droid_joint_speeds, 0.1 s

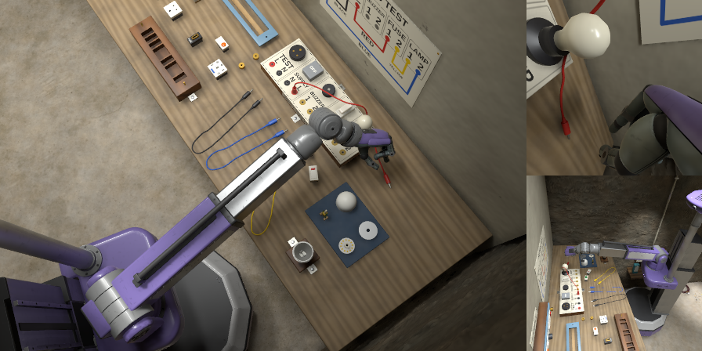R joints -18 100 193 -42 -66 -2, 811 100 119, 11 -66 -74, 98 18 -2, 5, tips 15 31 122, 15 65 123, 6 36 87, -8 31 78, -18 32 70. Torso joints 461. Base. Camera 428 -200 1391, 6 29 -96, 93 -37 -6

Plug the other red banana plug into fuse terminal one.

[0.06, -0.21, 0.075, -0.13, -0.06, 0.38, 0.95, 0.000, 0.000, 0.000, 0.000, 0.000, 0.000, 0.000, 0.000, 0.000, 0.000, 0.000, 0.000, 0.000, 0.000, 0.000, 0.000, 0.000, 0.000, 0.00]
